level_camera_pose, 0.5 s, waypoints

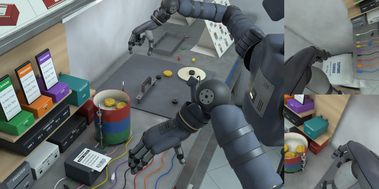R 4 662 1298, -6 95 -29, -99 -1 15, 40, tips 15 9 125, 15 85 126, 6 43 74, -10 40 66, -21 39 60. L 49 599 598, 0 100 0, 100 0 9, 96, tips 15 12 123, 21 -106 124, 4 -106 125, -13 -107 122, -28 -104 102. Base. Camera 973, 1 56 83, 100 -2 0
R501666574494595471401499515040t500500500i500500500m500500500r500500500l500500500 L512650399500600500600500509096t500500500i500500500m500500500r500500500l500500500 B500500500

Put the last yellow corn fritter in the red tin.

R520682615486595471410499543040r500500499
